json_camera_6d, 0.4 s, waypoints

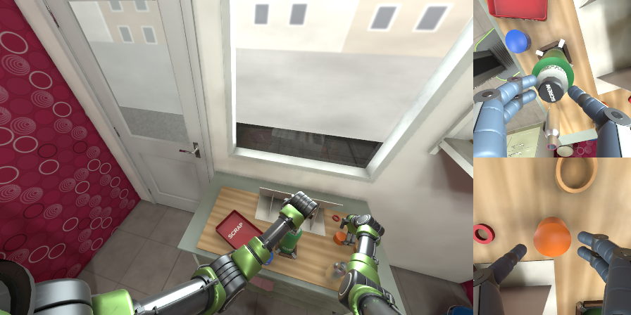R 580 417 916, 0 76 66, -24 64 -73, 70, tips 0 -44 145, 12 43 147, -12 43 147. L 273 310 777, -3 77 63, 69 -44 58, 43, tips 0 31 145, 12 -29 147, -12 -29 147. Base. Camera 1002, 0 -75 -66
{"right": {"position": [0.580, 0.417, 0.916], "rotation": [0.971, 0.156, -0.179, -0.238, 0.636, -0.734], "gripper": 0.070, "thumb": [0.000, -0.044, 0.145], "index": [0.012, 0.043, 0.147], "middle": [-0.012, 0.043, 0.147]}, "left": {"position": [0.273, 0.310, 0.777], "rotation": [-0.725, -0.454, 0.518, 0.688, -0.443, 0.575], "gripper": 0.043, "thumb": [0.000, 0.031, 0.145], "index": [0.012, -0.029, 0.147], "middle": [-0.012, -0.029, 0.147]}, "base": [0.000, 0.000, 0.000]}

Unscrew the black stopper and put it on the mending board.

{"right": {"position": [0.580, 0.417, 0.916], "rotation": [0.971, 0.156, -0.179, -0.238, 0.636, -0.734], "gripper": 0.071, "thumb": [0.000, -0.045, 0.145], "index": [0.012, 0.044, 0.147], "middle": [-0.012, 0.043, 0.147]}, "left": {"position": [0.273, 0.310, 0.777], "rotation": [-0.726, -0.453, 0.518, 0.687, -0.443, 0.576], "gripper": 0.026, "thumb": [0.000, 0.020, 0.146], "index": [0.012, -0.020, 0.147], "middle": [-0.012, -0.019, 0.147]}, "base": [0.000, 0.000, 0.000]}
